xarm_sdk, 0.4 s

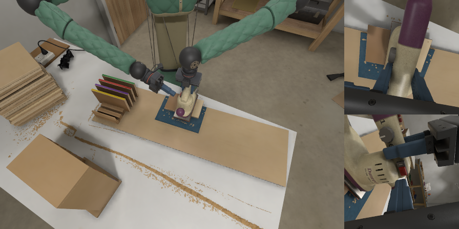R 793 -53 973, 59 77 -23, 14 18 97, 0. L 771 24 960, 1 1 -100, 41 91 1, 34. Base. Camera 1306 -76 1669, -49 1 -87, 8 100 -3
right.set_servo_cartesian([792.6, -52.7, 972.7, 103.0, -0.1, 142.6])
right.set_gripper_position(0)
left.set_servo_cartesian([771.3, 23.7, 960.2, 179.6, 0.1, 155.6])
left.set_gripper_position(266)
base.move(0.0, 0.0, 0.0)

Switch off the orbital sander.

right.set_servo_cartesian([788.6, -61.0, 973.4, 103.0, -0.1, 142.6])
left.set_servo_cartesian([765.1, 14.3, 954.5, 180.0, -0.3, 155.5])
left.set_gripper_position(189)
base.move(-0.1, -0.1, 0.0)
